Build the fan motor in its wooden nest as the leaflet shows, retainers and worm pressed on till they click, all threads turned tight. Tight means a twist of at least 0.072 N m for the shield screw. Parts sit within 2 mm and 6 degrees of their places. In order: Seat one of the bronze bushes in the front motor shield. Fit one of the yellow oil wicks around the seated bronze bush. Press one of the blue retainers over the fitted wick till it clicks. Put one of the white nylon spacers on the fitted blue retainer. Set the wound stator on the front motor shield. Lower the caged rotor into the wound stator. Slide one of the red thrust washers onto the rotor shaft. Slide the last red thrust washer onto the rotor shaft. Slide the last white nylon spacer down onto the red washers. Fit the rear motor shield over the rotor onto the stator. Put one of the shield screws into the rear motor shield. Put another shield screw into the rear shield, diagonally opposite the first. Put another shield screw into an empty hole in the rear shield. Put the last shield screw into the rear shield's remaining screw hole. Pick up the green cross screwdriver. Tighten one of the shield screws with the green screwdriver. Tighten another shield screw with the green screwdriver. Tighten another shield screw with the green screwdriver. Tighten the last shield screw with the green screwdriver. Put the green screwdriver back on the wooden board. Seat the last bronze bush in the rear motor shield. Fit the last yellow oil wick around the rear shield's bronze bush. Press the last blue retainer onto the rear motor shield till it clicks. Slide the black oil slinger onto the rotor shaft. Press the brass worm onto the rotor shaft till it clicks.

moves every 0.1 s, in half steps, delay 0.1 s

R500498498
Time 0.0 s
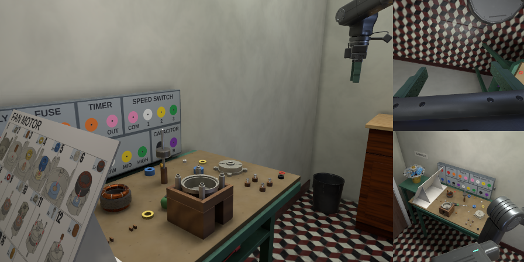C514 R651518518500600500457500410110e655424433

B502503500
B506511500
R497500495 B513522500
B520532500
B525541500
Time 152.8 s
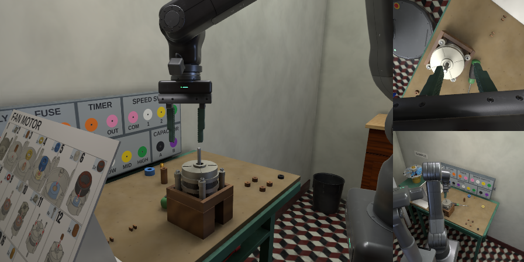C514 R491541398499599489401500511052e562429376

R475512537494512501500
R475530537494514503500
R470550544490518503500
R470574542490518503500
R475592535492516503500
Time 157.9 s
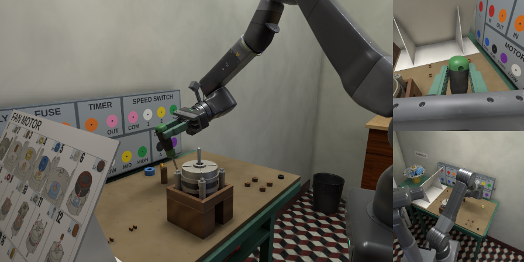C514 R474546436419526447445499583034e554452426

R543482524481528536500
R552486521483526538500
R558490518484524542500
R565498515484520544500
R567504513486514545500
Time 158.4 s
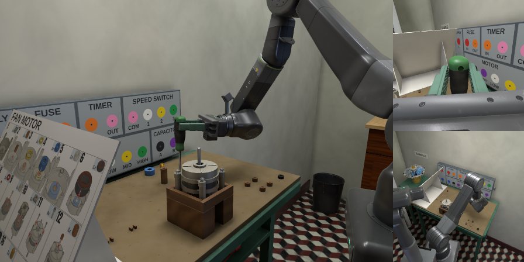C514 R486542443406487468468499595034e560460439

R557510510489508537500
R540514505492504527500
R520518499496502516500
R508520497
R503512496
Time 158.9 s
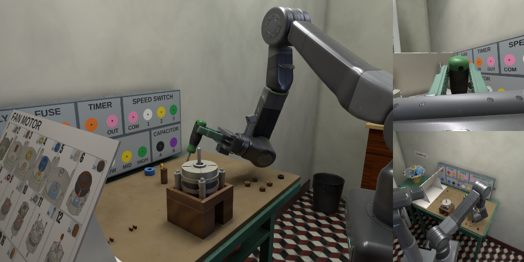C514 R498545446412458478476500597034e560476452

R500502498503500496500
R498500498504500482500
R501500496509500465500
R501502496512500455500
R501502496512500453500
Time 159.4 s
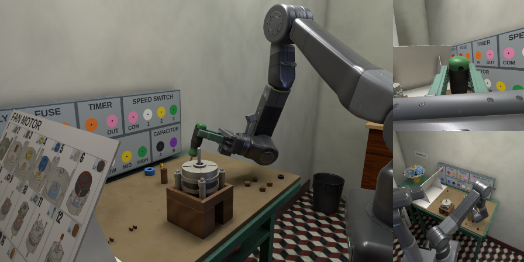C514 R498547446407470477476500597034e563471450

R498504498512498453500
R498504498513500451500
R500504498513500451500
R501504496512500453500
R502506498512500453500
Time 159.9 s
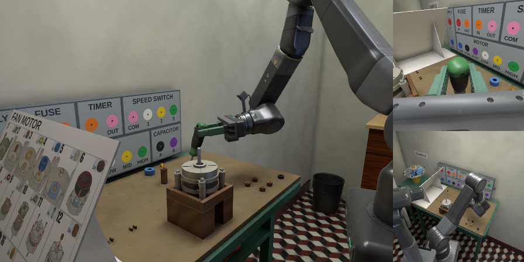C514 R498548446404515476476500597034e570450434

R502506498513500451500
R500506498513502451500
R500504498512502453500
R500504498512500453500
R502504498512500453500
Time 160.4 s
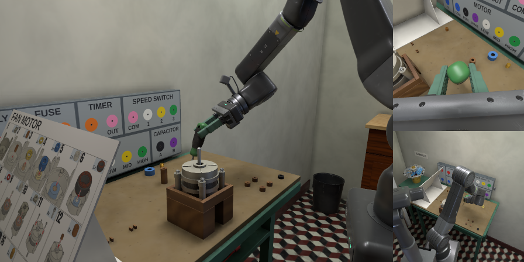C514 R499550446420557480476500597034e571436414

R502506498512500453500
R502506500512500453500
R502508500515500451500
R502508502515502451500
R502506500514502455500
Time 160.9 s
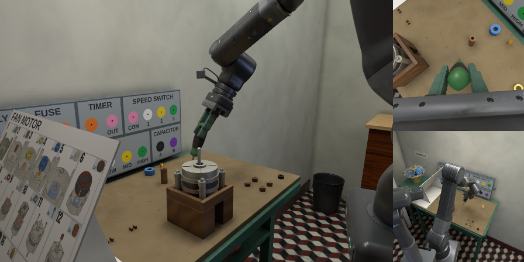C514 R499551446452587487475501597034e567433401

R502506500513502461500
R502506500509500475500
hold
hold
hold
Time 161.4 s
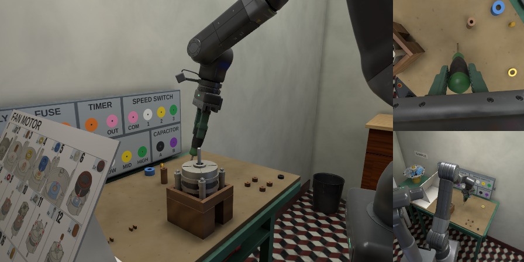C514 R499551446477597495476499597034e561434397

R504504499500502500490
hold
R502496498
R502488498
R503488496
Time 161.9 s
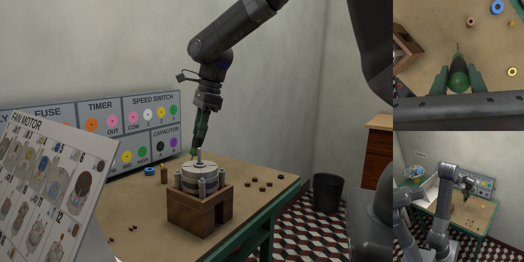C514 R499551446477597496476499597033e561434397

R504494497498500500500
hold
hold
R502482498
R503464496500498500500
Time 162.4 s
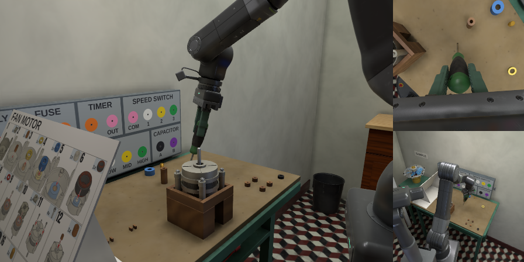C514 R499550446477597495476500597033e562433397

R503460492500492500500
R501468490502482500500
R500476486504456501500
R500480484504432501500
R502480482506420501500
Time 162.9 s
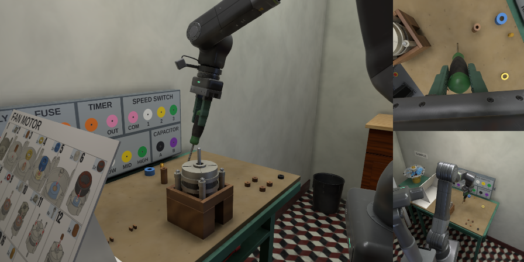C514 R499542444479597492454498589033e565431394

R505482480506416501500
R505480478506414501500
R503482478506414501500
R503482478506416501500
R505484478506416501500
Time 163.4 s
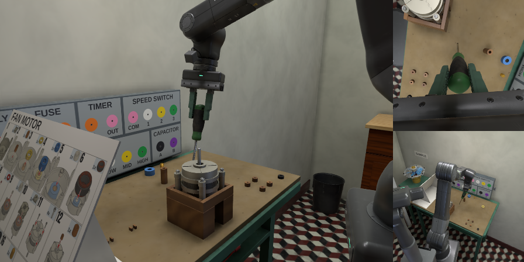C514 R500537439489598484405494531033e564431393

R505482478506416501500
R505482478506416501500
R505482480506416501500
R502482482506416501500
R502482482506416501500
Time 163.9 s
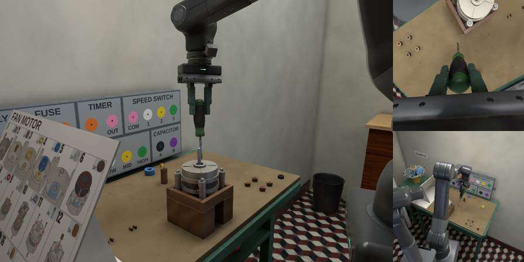C514 R501533434500599485411494455033e564431390

R502484482506416501500
R502484482506416501500
R502482482506416501500
R502482482504416501500
R502482482502416502500
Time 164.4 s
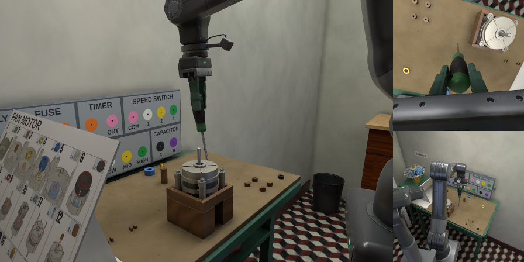C514 R501528429508600495469497405033e564429386

R500482482498416502500
R501482480496416501500
R501482480494416501500
R503482480494416503500
R500482482494414503500
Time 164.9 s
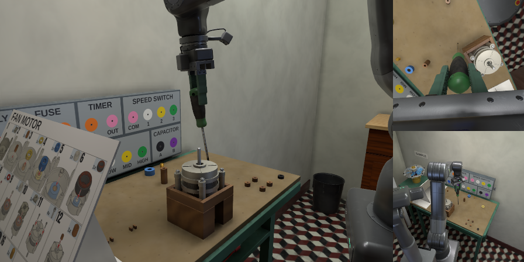C514 R500524424509600498545495411033e567428382

R501482480494414503500
R501482480494416503500
R501482480494416501500
R501482480494416501500
R501482480494416503500
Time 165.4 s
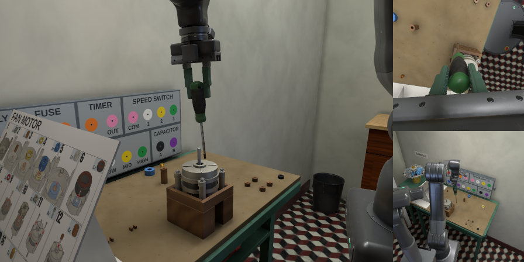C514 R500520419507600499595493470033e571426379

R500482482494416503500
R501482480494416503500
R501482480494416503500
R501482480494416501500
R500484482494416501500
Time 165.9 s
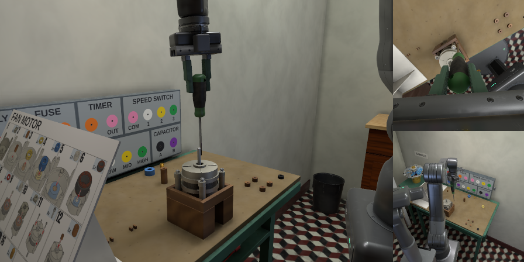C514 R500515414506600498589496546033e574425377

R500488484494420503500
R502492486496442503500
R501498490498468502500
R501502496500486500500
hold
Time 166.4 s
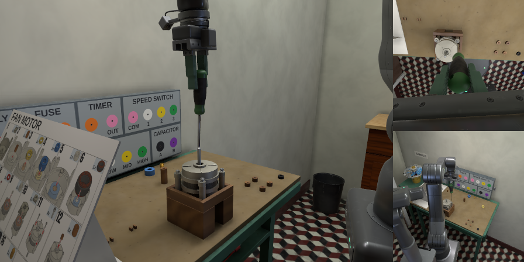C514 R499513410505600498554499584033e576424375

hold
hold
R502510498
R500520498
R500522498
R502518500
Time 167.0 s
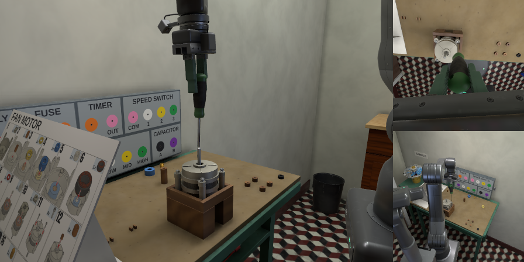C514 R499516410506600498553499585033e575425376

R502510500
hold
hold
R502504500500546500500
R502504500500592500500
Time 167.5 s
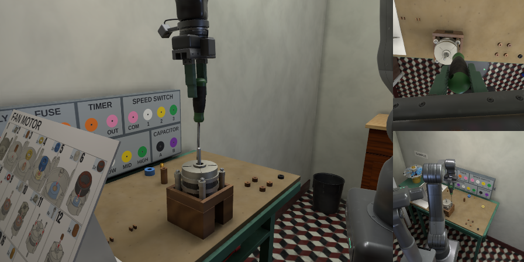C514 R499518410505600498553499585033e574425376

R500504500500612500500
R500506500500614500500
R500506498500614500500
R502506498500614500500
R502506500500616500500
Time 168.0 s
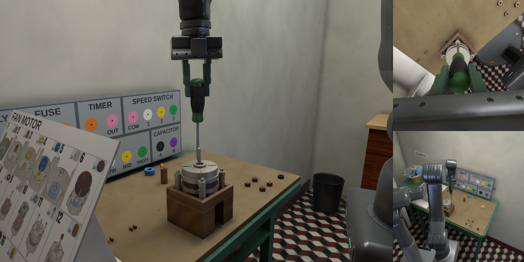C514 R499518410501600494600499506033e575425376

R502506500500616500500
R500506500500614500500
R500506500500614500500
R500506500500616500500
R500506500500616500500
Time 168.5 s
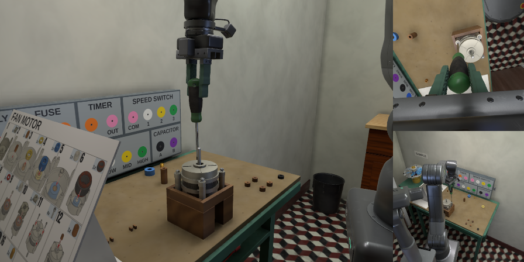C514 R499518410495600496555499417033e578424375

R502506500500614500500
R502506500500614500500
R502506500500614502500
R502506500500614500500
R500506500500616500500
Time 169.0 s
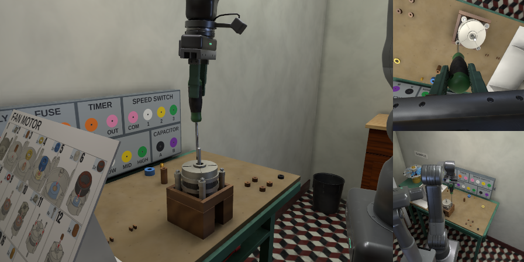C514 R499518411494600502455499411033e580423374

R500506500500616500500
R502506500500614502500
R502506500500614502500
R502506500500616502500
R502506500500616500500
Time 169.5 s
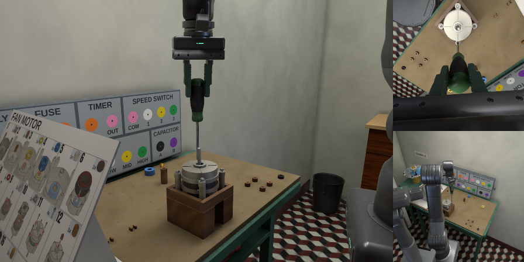C514 R499518411499600506400499494033e578424374

R502506500500614500500
R502504500500614500500
R502504500500614500500
R502502500500606500500
R502496498502564500500
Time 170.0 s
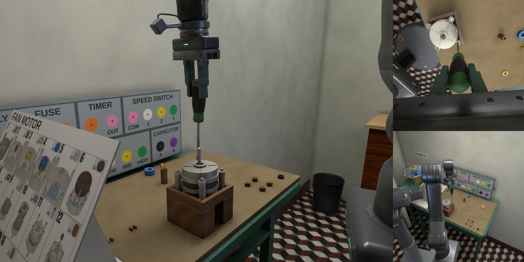C514 R499518411505600504445499583033e575425375

R502488498502510500500
R502488500500450500500
R502492500500406500500
R502498500500386500500
R502498500500384500500
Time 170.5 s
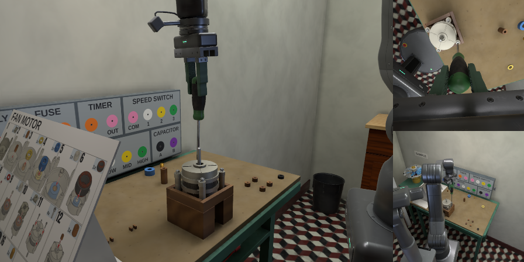C514 R499517411504600505438499579033e576424374

R502498500498384500500
R502498500498384500500
R500498500500384500500
R500500498500384500500
R502500498500384500500
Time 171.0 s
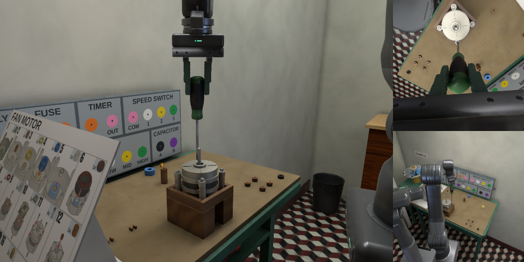C514 R499517411498600506401499483033e579423374

R502498500500384500500
R502498500500384500500
R502498498500382500500
R502498498500382500500
R502498500500384500500
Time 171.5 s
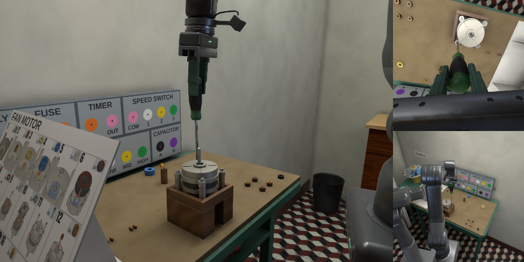C514 R499517410494600501468499405033e580423374

R502500500500384500500
R500500498500384500500
R502498498502384500500
R502498500502382500500
R502498500500382500500
